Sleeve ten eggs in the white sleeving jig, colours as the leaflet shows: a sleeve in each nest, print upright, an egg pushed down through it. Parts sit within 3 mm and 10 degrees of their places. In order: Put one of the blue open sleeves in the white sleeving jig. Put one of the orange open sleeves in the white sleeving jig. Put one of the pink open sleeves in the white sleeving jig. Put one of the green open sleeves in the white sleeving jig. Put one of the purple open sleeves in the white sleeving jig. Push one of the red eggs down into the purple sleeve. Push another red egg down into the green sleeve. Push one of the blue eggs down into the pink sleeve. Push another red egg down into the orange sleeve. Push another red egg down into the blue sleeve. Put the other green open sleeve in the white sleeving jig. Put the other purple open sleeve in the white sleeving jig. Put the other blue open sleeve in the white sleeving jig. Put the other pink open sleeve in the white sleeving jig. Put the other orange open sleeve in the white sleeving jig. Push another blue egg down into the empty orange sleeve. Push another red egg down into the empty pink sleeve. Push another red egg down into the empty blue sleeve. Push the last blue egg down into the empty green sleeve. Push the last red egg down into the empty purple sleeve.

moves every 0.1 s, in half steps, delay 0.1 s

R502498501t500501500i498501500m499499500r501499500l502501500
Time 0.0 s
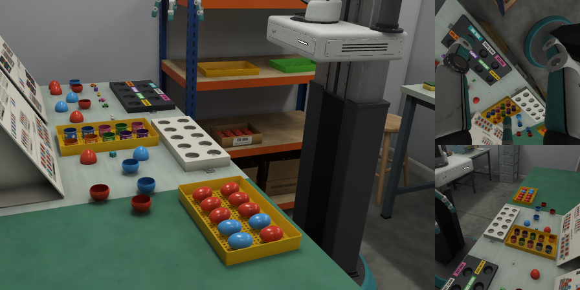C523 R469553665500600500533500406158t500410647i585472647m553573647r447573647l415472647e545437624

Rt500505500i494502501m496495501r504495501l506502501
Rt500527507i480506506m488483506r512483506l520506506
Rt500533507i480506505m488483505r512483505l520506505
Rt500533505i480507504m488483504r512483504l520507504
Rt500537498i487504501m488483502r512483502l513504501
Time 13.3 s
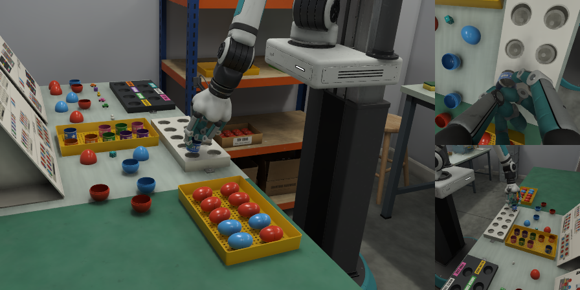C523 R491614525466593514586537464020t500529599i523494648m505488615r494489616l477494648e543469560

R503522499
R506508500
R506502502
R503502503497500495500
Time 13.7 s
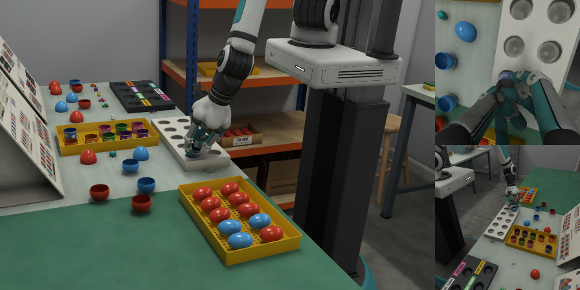C523 R491618524466593515586537464020t500529599i523494648m505488615r494489616l477494648e541471558

R496502505493500483500
R491500508490500474500
R489500507486500470500
R490500505488500473500
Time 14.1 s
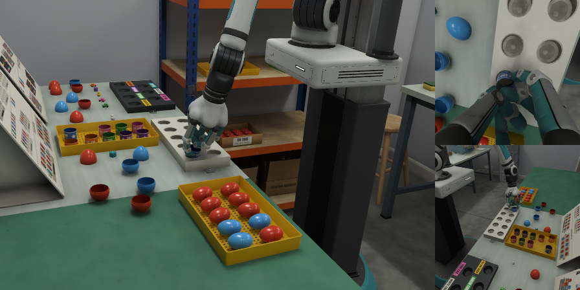C523 R491619525476597511589526463020t500529599i523493648m505488615r494489616l477493649e538471560

R492502504492500485500
R497502503497500495500
hold
R501500503
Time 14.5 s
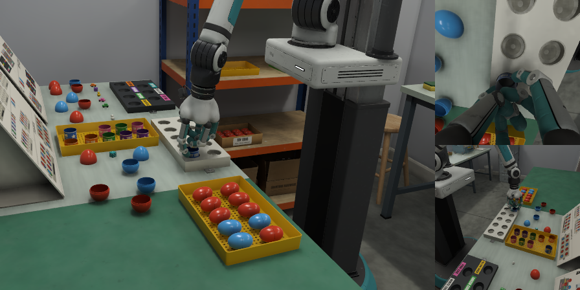C523 R489620525489599505592512462020t500529599i523493648m505488615r494489616l477493648e534472563

hold
hold
Ri505498500l495498500
Ri508497500l492497500
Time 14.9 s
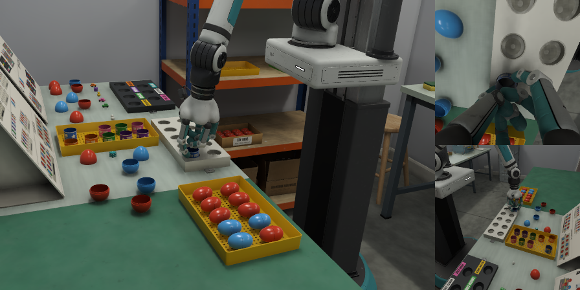C523 R489620525489599505592512462021t500529599i523493648m505488615r494489616l477493648e534472563

Ri509497500r513499487l491497500
Ri508497500l492497500
Ri502499499l499499499
Ri498500499l502500499
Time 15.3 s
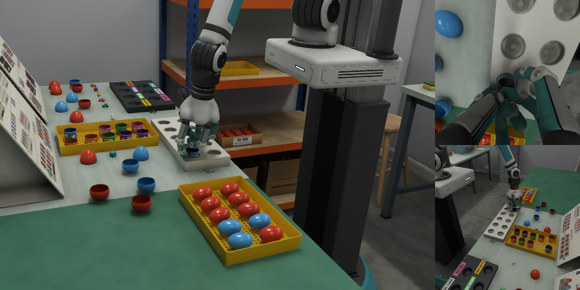C523 R489620525489599505592512462020t500529599i531490648m505488615r494489616l469490648e534472563

Ri497501499l503501499
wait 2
R499482502
R492468504
R471464512500498500500
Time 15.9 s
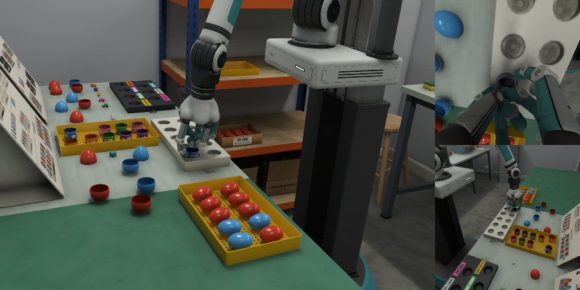C523 R489619525489599505592512462020t500529599i529491647m505488615r494489615l471491647e534471563

R450468519500496500500
R428476527500494500500
R414484531500494500500
R410490532500492500500
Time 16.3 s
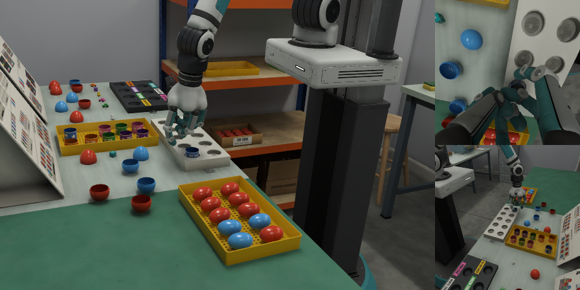C523 R479612529489599505593512464020t500529598i529491647m505488615r494489616l471491647e532469568

R409492534500492500500l500500499
R407494533499492502500
R407496533499492502500
R409496534500490500500
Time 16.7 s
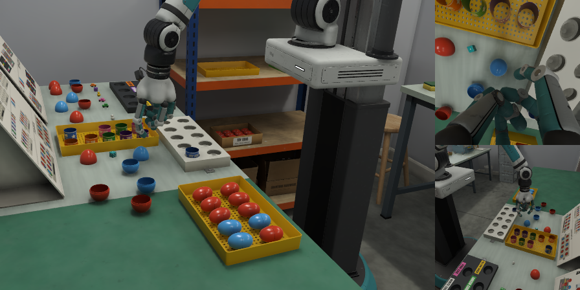C523 R458611535489599504595512470020t500529599i529491647m505488615r494489615l471491647e523474572

R409496534500490500500
R407498533499492502500
R410500532499492502500
R417502530499494502500
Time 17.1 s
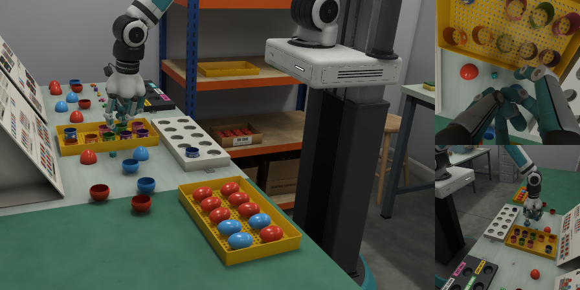C523 R438611542489599503596512476020t500529598i529491647m505488615r494489616l471491646e513481576

R426504526499494502500
R442510523
R457514516499498502500r513499487
R478510510500498500500
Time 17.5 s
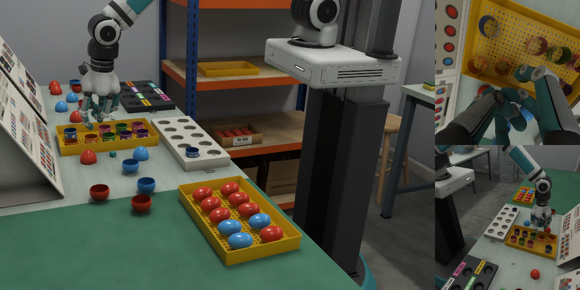C523 R422612548488599502597512481020t500529598i529491647m505488615r494489615l471491646e505490578

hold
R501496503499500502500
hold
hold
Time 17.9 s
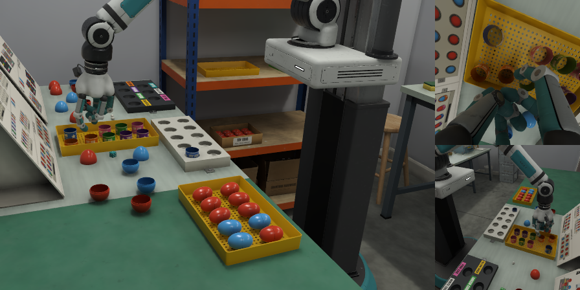C523 R419614549488599502598512481020t500529598i529491647m505488615r494489615l471491646e503493579

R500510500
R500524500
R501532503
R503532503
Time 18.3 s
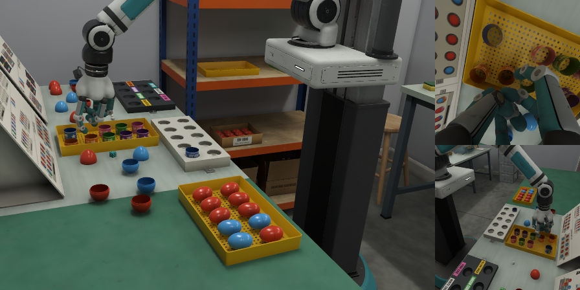C523 R418616548488599502597512481020t500529598i529491647m505488615r494489615l471491646e503494578

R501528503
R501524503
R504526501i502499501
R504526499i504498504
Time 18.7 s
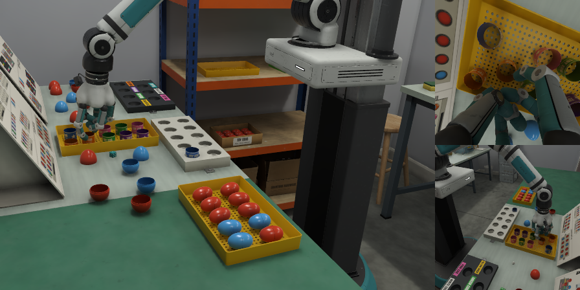C523 R418621549487599503597513481020t500529599i527491645m505488615r494489615l471491646e501497578

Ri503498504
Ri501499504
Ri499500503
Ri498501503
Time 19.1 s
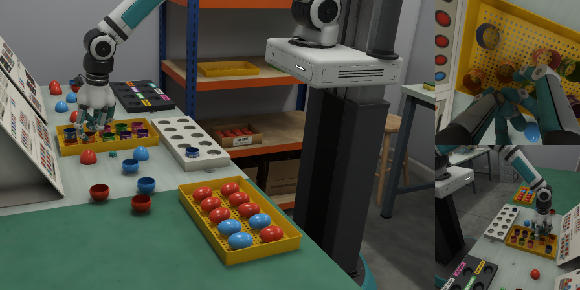C523 R418621549487599504597514481020t500529598i527491643m505488615r494489615l471491646e501498577

R503520499i497501503
R503506499i498502503
R504490499i502503504
R504476499i508502505
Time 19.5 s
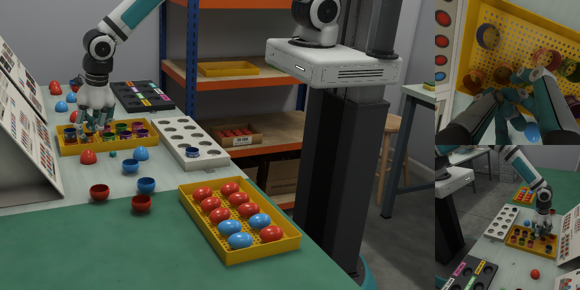C523 R418621549487599504597513481020t500529598i521491643m505488615r494489615l471491646e501498577

R504468501i515501505
R503474503i508498502
Ri502497500
Ri497498498
